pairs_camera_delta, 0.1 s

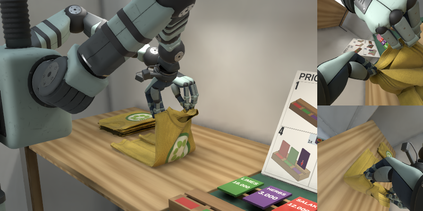R -5 24 1219, 12 98 13, -51 -5 86, 0, tips 13 37 105, 19 44 106, 4 42 105, -11 38 102. L 87 4 1285, 26 96 2, -66 16 73, 0, tips 13 -33 104, 18 -41 105, 3 -40 106, -11 -39 102. Base. Camera 465, -5 -97 -23

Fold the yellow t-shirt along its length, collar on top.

R: position x=-14 y=-16 z=+15 rotation rx=-0.6 ry=-1.5 rz=-0.6 thumb thumb_x=+6 thumb_y=+39 thumb_z=-25 index index_x=-4 index_y=-25 index_z=-13 middle middle_x=+0 middle_y=-12 middle_z=-7 ring ring_x=+0 ring_y=+0 ring_z=+0 | L: position x=-12 y=-16 z=+15 rotation rx=-0.4 ry=+1.5 rz=+0.0 thumb thumb_x=+5 thumb_y=-36 thumb_z=-23 index index_x=-3 index_y=+22 index_z=-13 middle middle_x=+2 middle_y=+13 middle_z=-8 ring ring_x=+0 ring_y=+0 ring_z=+0 | base forward=+0 left=+0 turn_left=+0.0
